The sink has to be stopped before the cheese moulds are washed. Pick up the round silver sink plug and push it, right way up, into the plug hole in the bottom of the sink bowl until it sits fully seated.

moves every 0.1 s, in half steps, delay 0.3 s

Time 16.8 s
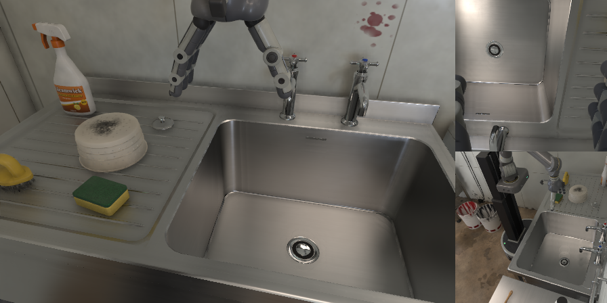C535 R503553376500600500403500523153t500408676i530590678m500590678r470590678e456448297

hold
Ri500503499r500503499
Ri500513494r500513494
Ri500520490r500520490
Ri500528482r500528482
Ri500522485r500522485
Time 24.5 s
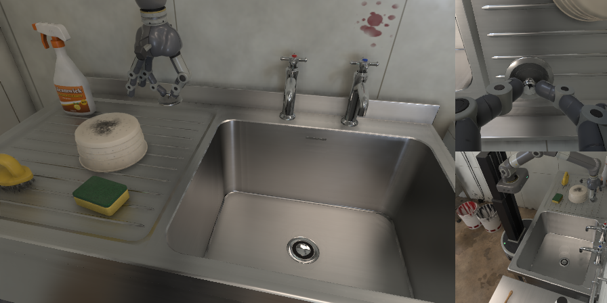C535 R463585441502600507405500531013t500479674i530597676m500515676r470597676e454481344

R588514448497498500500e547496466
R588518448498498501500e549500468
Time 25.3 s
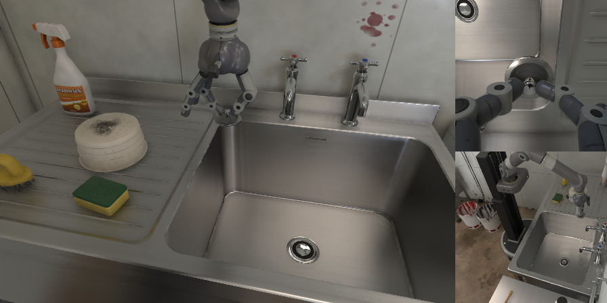C535 R503589418502600507404500528013t500479674i530597676m500515676r470597676e473476329

R582538450499498498500
R581542451
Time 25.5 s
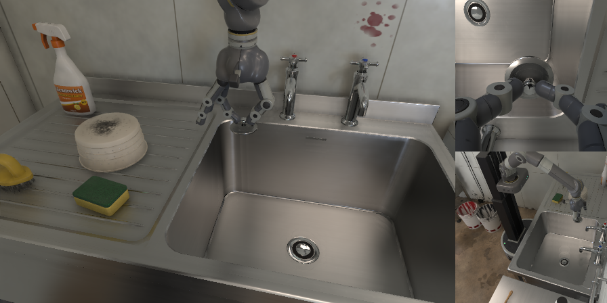C535 R512591412502600507404500527013t500479674i530597676m500515676r470597676e478477326

R578552453500498500500
R574560456
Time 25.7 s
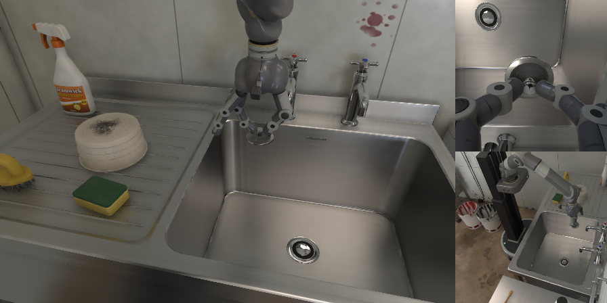C535 R524596405502600507403500526013t500479674i530597676m500515676r470597676e485481322

R566568462502498499500
R557578466
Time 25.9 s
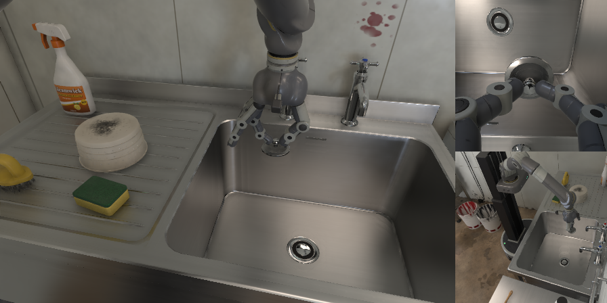C535 R531600400502600506403500526013t500479674i530597676m500515676r470597676e487482321

R543588474500498497500
R529596483
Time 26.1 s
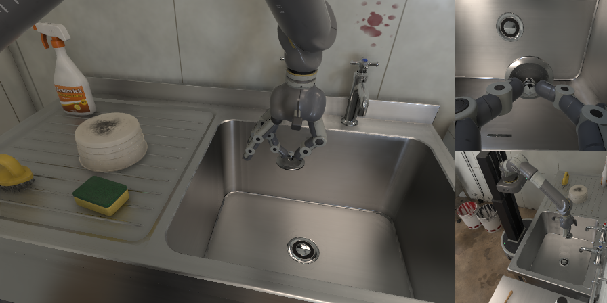C535 R539607395501600506403500525013t500479674i530597676m500515676r470597676e492487320

R517602489500498500500
R512602493
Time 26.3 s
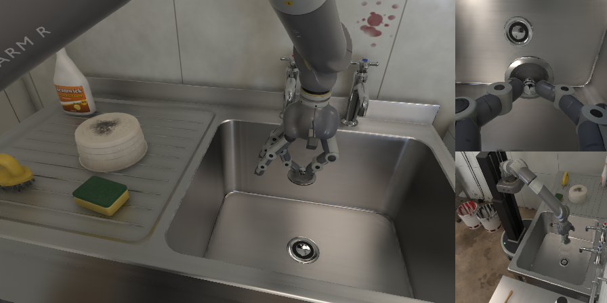C535 R546615392501600507403500524013t500479674i530597676m500515676r470597676e497494319

R511604494
R508604494
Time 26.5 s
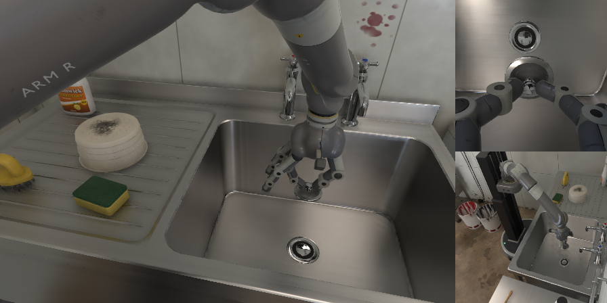C535 R550626389502600506403500523013t500479674i530597676m500515676r470597676e500501320

R505600496
R504592499
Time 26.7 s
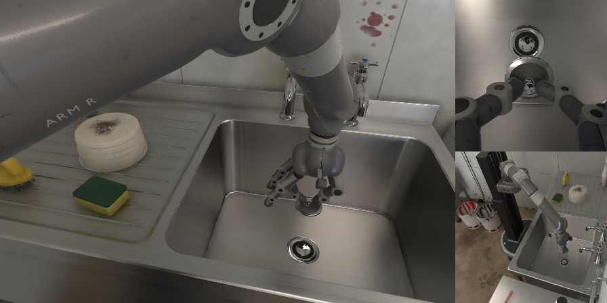C535 R552641388501600506403499523013t500479674i530597676m500515676r470597676e503515322

R502580499
R500566500
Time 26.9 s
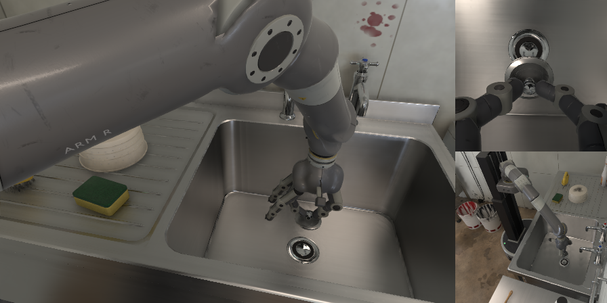C535 R552650388501600506403499523013t500479674i530597676m500515676r470597676e504519323

R500546503
R498530501
